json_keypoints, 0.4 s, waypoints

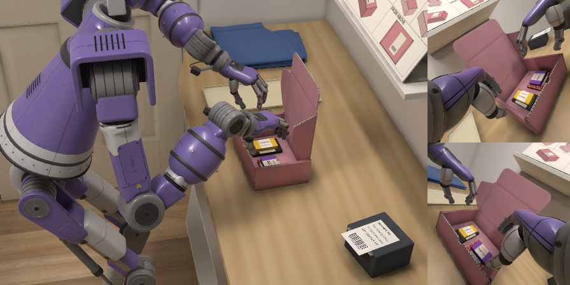R 443 -75 882, 21 19 -96, 84 46 28, 72, tips 15 3 125, 21 90 126, 4 90 126, -13 91 122. L 448 116 870, 25 -14 -96, -85 44 -29, 33, tips 15 -23 125, 21 -73 126, 4 -69 126, -13 -72 122. Base. Camera 56 -1505 2023, 14 78 -61, 99 -17 0
{"right": {"points": [417.9, -97.5, 997.1, 405.0, -96.0, 869.3, 481.9, -53.5, 894.8], "thumb": [14.9, 3.4, 124.7], "index": [20.7, 89.9, 125.5], "middle": [3.9, 90.2, 125.7], "ring": [-12.5, 91.1, 121.9]}, "left": {"points": [417.8, 133.3, 984.4, 425.3, 127.8, 861.8, 470.6, 104.4, 877.2], "thumb": [15.0, -22.6, 124.7], "index": [20.9, -72.5, 125.7], "middle": [4.1, -69.1, 125.6], "ring": [-12.7, -71.8, 122.0]}, "base": [0.0, 0.0, 0.000]}

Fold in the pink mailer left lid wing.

{"right": {"points": [432.9, -60.4, 993.4, 402.4, -68.4, 868.9, 490.2, -44.7, 879.6], "thumb": [14.9, 3.5, 124.7], "index": [20.5, 89.6, 125.4], "middle": [3.9, 90.0, 125.7], "ring": [-12.5, 90.6, 121.9]}, "left": {"points": [416.7, 191.3, 980.4, 440.5, 163.8, 864.7, 465.9, 144.2, 880.0], "thumb": [15.1, -32.4, 123.8], "index": [20.9, -61.3, 125.3], "middle": [4.1, -62.2, 125.7], "ring": [-12.7, -62.8, 122.1]}}
